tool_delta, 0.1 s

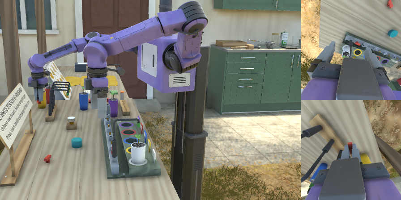R -611 533 1794, -1 100 0, -98 -1 17, 12. L -174 366 1112, 0 100 0, -38 0 93, 94. Base. Camera 626, 1 28 96, 100 -2 0

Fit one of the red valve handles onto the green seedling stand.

R562467464501500496488 L500500501500500500500 B500500500
